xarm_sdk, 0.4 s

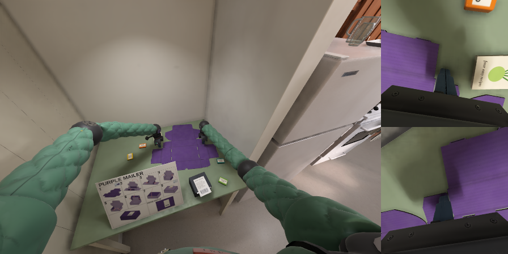R 926 -189 15, 0 -3 -100, -100 -2 0, 0. L 918 214 12, 0 0 -100, 100 2 0, 0. Base. Head -5 41. Camera 152 -7 914, 74 -6 -67, -8 -100 0
right.set_servo_cartesian([925.9, -188.8, 15.3, -179.9, -1.6, -89.1])
right.set_gripper_position(0)
left.set_servo_cartesian([917.9, 213.5, 12.0, -180.0, 0.1, 91.1])
left.set_gripper_position(0)
base.move(0.0, 0.0, 0.0)
head.move(-4.6, 41.3)

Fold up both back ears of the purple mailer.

right.set_servo_cartesian([924.6, -189.1, 17.0, -179.7, 0.1, -89.2])
left.set_servo_cartesian([917.6, 216.5, 11.0, -179.9, 0.1, 91.2])
left.set_gripper_position(39)
